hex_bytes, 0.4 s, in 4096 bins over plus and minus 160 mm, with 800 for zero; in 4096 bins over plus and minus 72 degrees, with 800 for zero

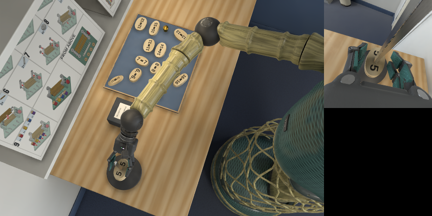R -173 1222 160, -26 70 -66, -94 -1 35, 65. Base. Camera 1369, 0 95 32, 100 0 0

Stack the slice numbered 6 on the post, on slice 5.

66683C4D78008008006BA800800800
